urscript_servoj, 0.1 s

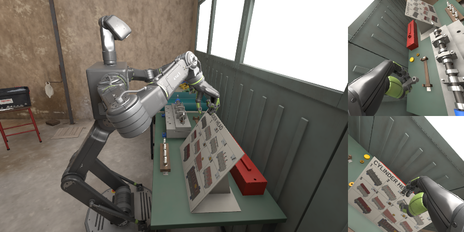R joints 102 80 -75 124 81 -84 44, 412 -326 1135, -1 0 -100, 100 1 -1, 25, tips 15 27 124, 24 67 126, 6 67 125, -10 40 66, -21 39 60. L joints 68 48 -45 80 93 -81 -51, 564 262 1055, 17 2 -98, -31 95 -4, 9, tips 15 -34 124, 24 -57 125, 7 -58 125, -10 -42 56, -22 -42 51. Torso joints 446. Base. Camera 123 -945 1403, 22 89 -40, 97 -23 3
servoj([1.7742, 1.4002, -1.3074, 2.1712, 1.4173, -1.4730, 0.7627]) # right
rq_move(189) # right
set_thumb([0.015, 0.027, 0.124]) # right
set_index([0.024, 0.067, 0.126]) # right
set_middle([0.006, 0.067, 0.125]) # right
set_ring([-0.010, 0.040, 0.066]) # right
set_little([-0.021, 0.039, 0.060]) # right
servoj([1.1894, 0.8376, -0.7893, 1.3888, 1.6235, -1.4165, -0.8835]) # left
rq_move(232) # left
set_thumb([0.015, -0.034, 0.124]) # left
set_index([0.024, -0.057, 0.125]) # left
set_middle([0.007, -0.058, 0.125]) # left
set_ring([-0.010, -0.042, 0.056]) # left
set_little([-0.022, -0.042, 0.051]) # left
set_torso([0.446])
set_base([0.000, 0.000, 0.0000])

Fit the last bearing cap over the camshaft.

servoj([1.7744, 1.4004, -1.3073, 2.1723, 1.4167, -1.4727, 0.7636]) # right
rq_move(255) # left
set_thumb([0.017, -0.051, 0.118]) # left
set_index([0.022, -0.048, 0.121]) # left
set_middle([0.006, -0.048, 0.121]) # left
set_ring([-0.011, -0.042, 0.057]) # left
set_little([-0.021, -0.042, 0.050]) # left
set_base([0.014, -0.039, 0.1167])
